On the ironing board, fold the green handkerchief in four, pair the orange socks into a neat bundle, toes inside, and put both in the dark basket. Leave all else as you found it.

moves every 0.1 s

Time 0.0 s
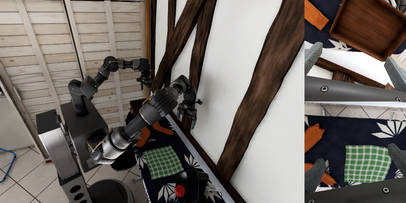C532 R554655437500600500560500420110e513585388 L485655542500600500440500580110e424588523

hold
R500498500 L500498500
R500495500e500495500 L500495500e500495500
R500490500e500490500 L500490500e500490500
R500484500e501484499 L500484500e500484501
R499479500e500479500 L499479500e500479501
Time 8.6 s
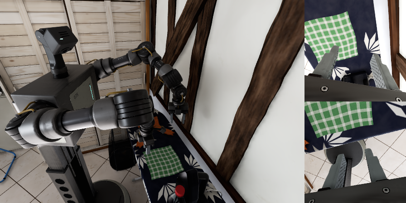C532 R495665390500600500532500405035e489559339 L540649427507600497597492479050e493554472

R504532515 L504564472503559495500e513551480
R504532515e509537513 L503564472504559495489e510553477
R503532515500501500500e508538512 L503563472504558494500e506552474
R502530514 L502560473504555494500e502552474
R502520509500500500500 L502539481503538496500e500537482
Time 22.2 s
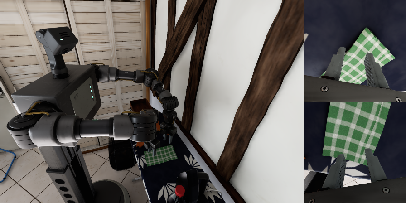C532 R503694409505600503576498435035e492593359 L527694436498599488576493436035e497599490

R526487478506457499500e504477467 L480487499498458507500
R526491485502457499500e502481485 L479492497495457504500
R527495491499457499500e500486502 L478496492492457503500
R526498495498458500500 L478499490489458502500
R527499497497458500500e500498516 L479500487487459503500
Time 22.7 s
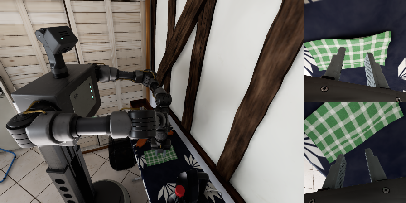C532 R516691404501600508600499500035e493585352 L517691433505597477600495501035e494605502

R524500497497461501500e499509515 L480500487487462503500
R516499498498473501500e501509510 L487499490491474503500
R507500499 L494499495
hold
hold
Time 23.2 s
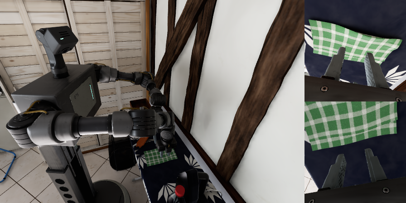C532 R521691403498600505595500531035e492587357 L513691429510594469595500531035e490611508

hold
L500500500499500500500
hold
hold
hold
R500500499
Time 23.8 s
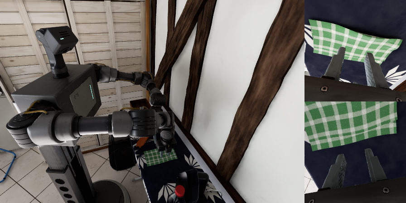C532 R521691403498600505595500530035e492587357 L513691430510594468595500531035e490611509

hold
hold
hold
R498506507501500500522 L498500504
R496512513503500500540 L497500509
R494517518503500501540 L496500512
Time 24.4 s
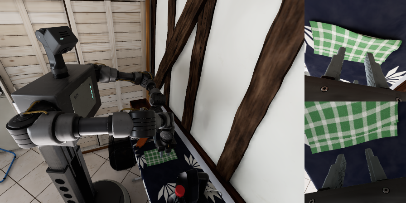C532 R521693405498600507595500530041e492589357 L512691431510594468595500531035e489611510

R494517518503500501540 L496500512500501500500
R493518518503500501540 L496500511
R494518515503500501530 L497500510
R496517511 L498500507
R498516506501500500500
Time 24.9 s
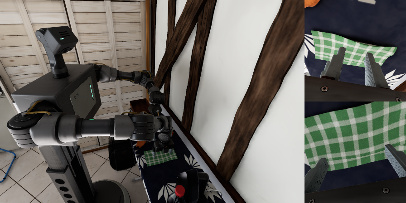C532 R518702413496599511595500530100e491597362 L511691436510594468595500530035e487611515

R499515502
R500514500e498517501 L500500500
R500512499e498516499
R500508499e498513498
R500504498
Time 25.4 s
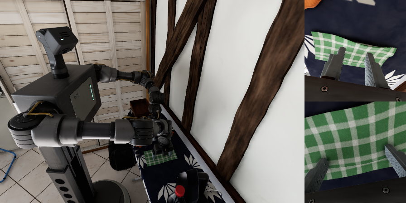C532 R518708413496599512595500530100e490604363 L511691436510594468595500530035e487611515

R500501497
R501501496500501500500
R501501496 L500500500
R501501496
R501499497500500500497
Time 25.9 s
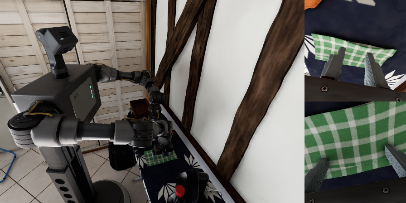C532 R518708412496599512596500530100e490605362 L510691436510594468595500530035e487611515

R501492497 L500500499
R501485497500500500492 L501500498
R502480494499500499500 L501502495
R502480490498500499492 L502503491
R504481486497500499500 L502504488
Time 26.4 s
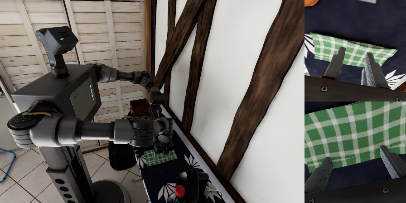C532 R519701410497599511596499530082e491599358 L511692435510594468595500530035e487612514

R504482485497500500492 L503504487
R504483484497500500500 L504504488
R504484486497500499492 L503504488
R503489490 L502502493
R500495497499500500492
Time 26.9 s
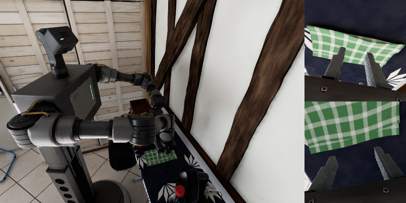C532 R521694403499600506596499530066e493593354 L513694429510594468596500530035e489613508

R499499500 L500500500
R500500501500500500492
R500500500 L500500500
R500500500500500500492
hold
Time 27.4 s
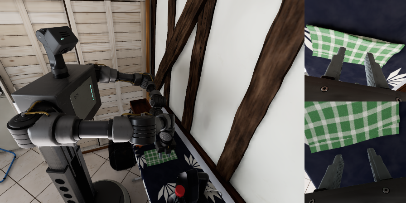C532 R521693403499600506596500530042e493593354 L513694429510594468595500530035e489613508

R500500500500500500493
L500500499
hold
hold
hold
R498513503500499500500 L502512495
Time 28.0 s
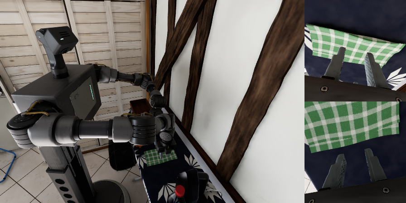C532 R521693403499600506596500530035e493593354 L513694429510594468595500530035e489613508

R497525506 L503524490
R497529507 L502528489
R500522504 L502521492e500510488
R500516503 L501516496501499500500
R498514502 L500512498
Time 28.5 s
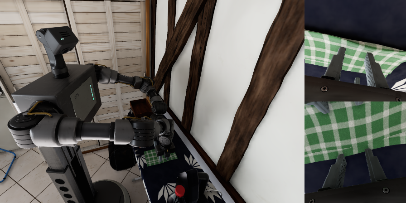C532 R520704405498600506595500530035e491601359 L514704425510594468595500530035e489619502

R499513501 L499511499
R499512501 L500510500
R500508501 L501507499
L500504500
hold
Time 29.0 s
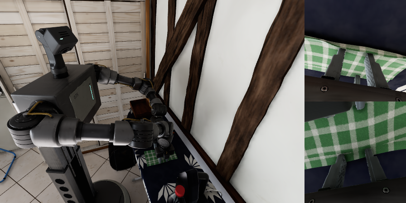C532 R520708406498600506595500530034e490604360 L514707424510594469595500530035e489621501

hold
hold
R500502501501500500492 L500503500500500500492
hold
hold
R501503500500500500492 L501503501500500500492
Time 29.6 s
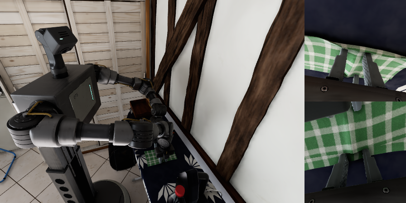C532 R520708406498600506595500530027e490604360 L514707424510594468595500530028e489621501

hold
R501502501500500500492 L501503501500500501492
hold
R501502500500500500495 L501503501501500500495
hold
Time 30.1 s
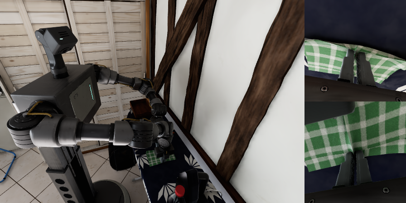C532 R520708406498600506595500530005e490604361 L514707424510594468595500530007e489621501

R501502500500500500497 L500503500500500500497
L500503501
R501502499
hold
R502502499500500500497 L499503501501500501497
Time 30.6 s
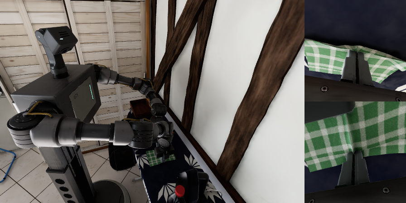C532 R519708406498600506595500531002e490604360 L514707424511594468595500530002e489621502

Re500498502
hold
hold
hold
R502494499 L500495501
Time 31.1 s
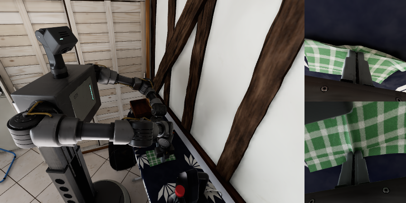C532 R520708406498600506595500531002e490604361 L514707424510594469595500530002e489621501

R502485500 L501487501
R503477500 L503479500500500500500
R501477501 L502479500
R500484501 L500485500
hold
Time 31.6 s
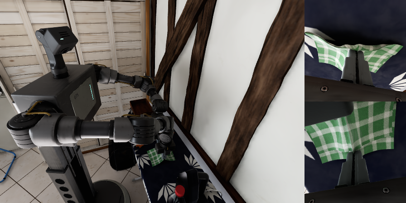C532 R520700406498600506595500530002e492598359 L515700425510594469595500530002e490617502

hold
hold
hold
L500500500
R500499500 L500499500
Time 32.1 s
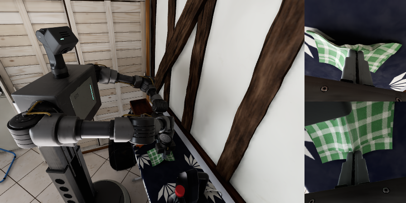C532 R521700406498600506595500530002e492598359 L515700425510594469595500530002e490617502

R508488502501500498500 L508489502500500498500
R520474505502500495500 L520474506501499495500
R529463507502500493500 L529463508502499493500
R530461508502501492500 L530461509502499493500e507470503
R523469507501501494500 L523469507502499494500
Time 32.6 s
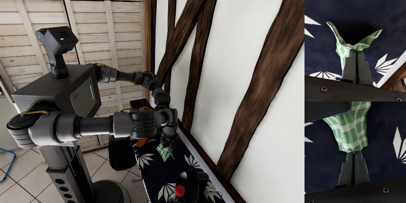C532 R531686409507599509595491530002e492590360 L525686428518594471595491531002e492609504

R516479505501500496500 L516479505501499496500
R507493502501500498500 L506494502501499497500
R501503500501500498500 L501503500
R493511497501500497500 L493511498501500497500
R487516495501500495500e502505483 L487515496501499495500
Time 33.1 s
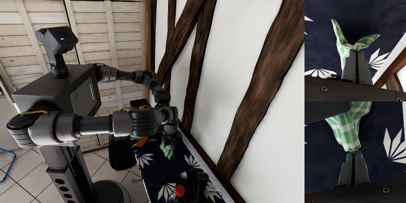C532 R532685410511599510594486530002e492588359 L527685428523593472594486532002e493606504

R477515493502500494500e502503476 L477515493501499495500e498511500
R469509491 L469510491501499496500e499510496
R463505490501500497500 L463506490501500497500
R462506489 L461507489501500498500
R463511489500500498500 L463511490501500499500
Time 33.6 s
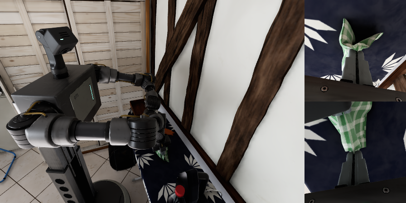C532 R517690405518598512593479529002e493589347 L511690423529592474592480533002e492612502

R466517490 L466516490501500499500
R469524491500500499500 L469523492
R472529492e498521494 L472528492502500500500
R478527494e498520497 L478528494
R482524496e498518498 L482524495
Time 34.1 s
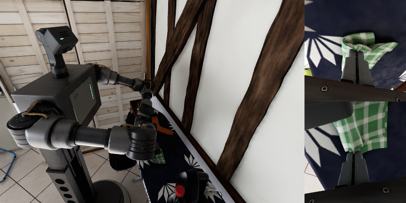C532 R504701401519597512593478529002e492597342 L498702419530593476592479533002e490621495

R487518497e499512498 L487518497
R491512498 L491512497
R494507498 L494508498
R497503499
hold
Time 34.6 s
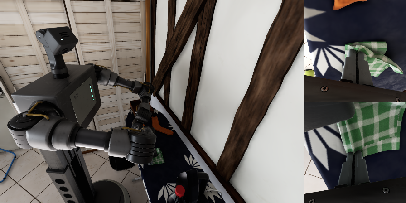C532 R500706400519597512593478529002e492601342 L494706418530592476592479532002e489626494

L500500501501500500500
hold
hold
hold
hold
R501496500500500500519 L500497500500500500519
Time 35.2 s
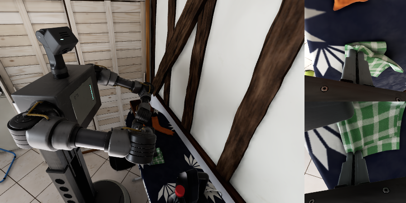C532 R500706400519597512593478529002e492601342 L494706418530593477592479532002e489626493

R501492499500500500534 L500493501500500500534
R499488498500501501500 L501488502500500501500
R494486497500501502535 L501484505499500502521
R486478495498500505500 L502477509498501505500e505479516
R478470491497500509508 L505471515497502508500
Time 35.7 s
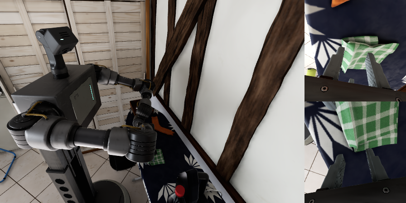C532 R497698398515598511594483529039e492596340 L495698421525593475593483532038e490621496

R472466487497502512500 L511467521498505509500
R471468481497505513500 L517470528502509507500
R472473472497512512500 L529478537509518502500
R474479462496518511500e495482472 L541489545516526497497
R475483456496522511500e492486466 L548495550521532494500
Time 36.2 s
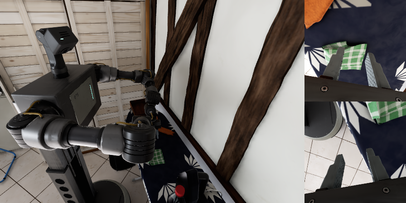C532 R484685385497600504599502512039e492585331 L508688438515597482599486504038e491607508

R477485454495523511500e491486463 L551496552523534494500e506470498
R476485454495524510500e489488462 L550497553523535496497e508464492
R476485454494524509500 L551496554523535497495e508465485
R474486454493524509500 L551498555524535499500e507472483
R477485458493522509500 L548496551522533501500
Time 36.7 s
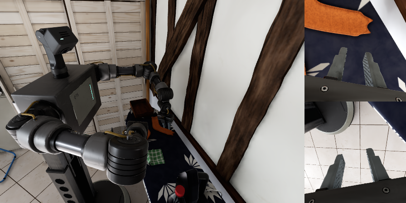C532 R474678363483599499595516472039e487579313 L531686465516598511583493445030e494592505

R485490472494514506500 L533497534516522501500
R494496488497506503500 L515498515507510500500
hold
hold
hold
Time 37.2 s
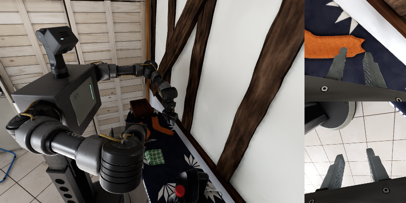C532 R471676358479598497591518463039e484577307 L537686471517597518574500433030e495589502

hold
hold
R500501499 L500501498
hold
R500500500 L499501500
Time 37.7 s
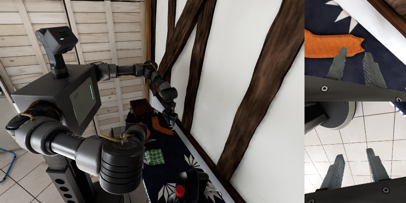C532 R471676358479598497591519463039e484578307 L537686471517597518574500433030e495589501

hold
hold
hold
R519508515502491497503
R538515531504481495506
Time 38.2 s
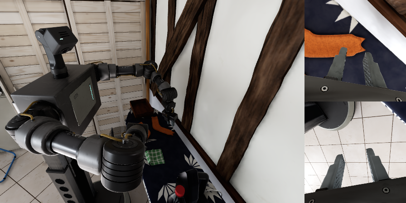C532 R475678361481598497594517470045e485578309 L537686470517597518574500433030e495589502

R550520543505475493500
R552520544505475492500e516509544
R552521544505475492500
R551521542504474492505
R549521542503474491500
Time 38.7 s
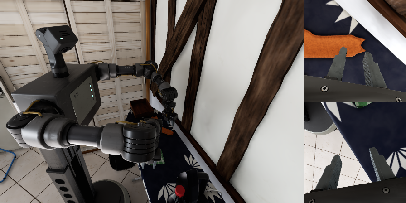C532 R499688382493600499599507512050e492584331 L537686471517597518574499433030e495589502

R547518540502476491500
R532512528501484494500
R515505513
R502501502501498499500
hold
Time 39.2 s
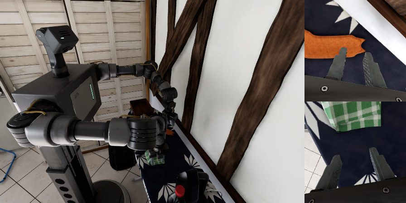C532 R509692391500600500595500530050e493587344 L537686471517597518574499433030e495589502

hold
R500500500
hold
hold
R500500502 L500500500
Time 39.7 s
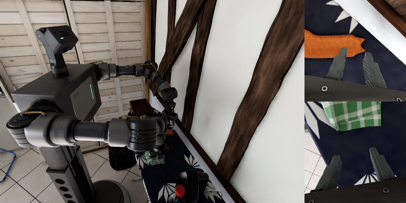C532 R510692391500600500595500530050e493587343 L537686471517597518574499433030e495589502

hold
R500500501
hold
hold
hold
R490503514500501500500
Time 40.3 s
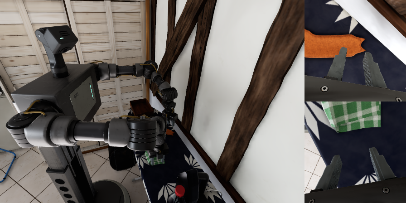C532 R510692392500600500595500530050e493588344 L537686471517597518574499433030e495589501

R479506528
R472508539499502500500e500508534
R474508538
R478512535
R485516527500501500500
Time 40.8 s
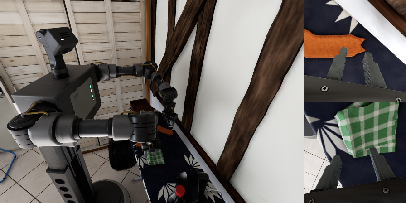C532 R498696407500600499596500528050e492592357 L537686471517597518574499433030e495590502

R491520518
R496519509
R498518504
R500516501
R500511501
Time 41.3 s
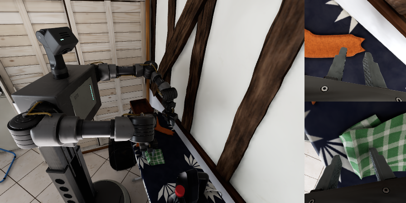C532 R496705412500600500596500527050e491600363 L537686471517597518574499433030e495590502

hold
hold
hold
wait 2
R499499499
R499499498
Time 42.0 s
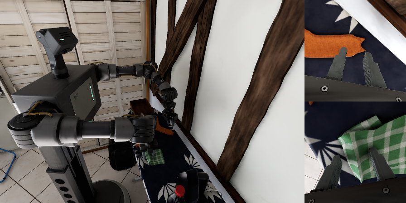C532 R496706412500600500596500528050e491601363 L537686471517597518574499433030e495590502

hold
hold
hold
R500500501500500500492
R501500501
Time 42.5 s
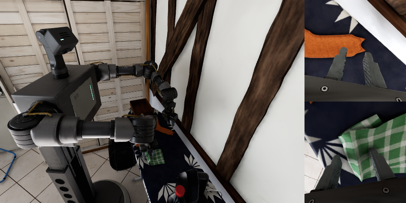C532 R496706412500600500596500528044e491601363 L537686471517597518574499433030e495590502

hold
R501500500500500500492
R501500500
R501500501500500500492
R501500500
